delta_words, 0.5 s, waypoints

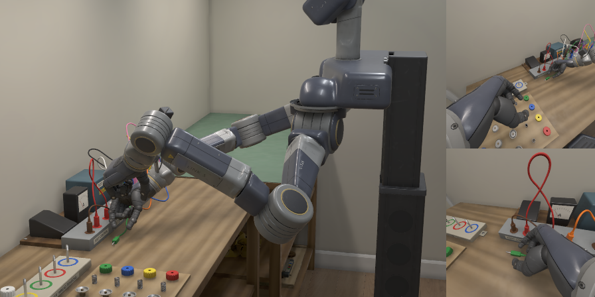R -278 635 1734, -14 77 -63, -97 0 22, 15, tips 15 26 124, 15 69 126, 6 43 74, -10 40 66, -21 39 59. L -195 448 1415, 20 87 46, 92 0 -40, 14, tips 14 -26 124, 15 -67 125, 7 -43 74, -10 -40 66, -21 -39 60. Base. Camera 681, 0 24 97, 100 0 0

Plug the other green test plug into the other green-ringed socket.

R down 10 tipnear 1 cw 1 open 1t500500500i500500500m500500500r500500500l500500500 L right 0 close 1t500500500i500500500m500500500r500500500l500500500 B500500500
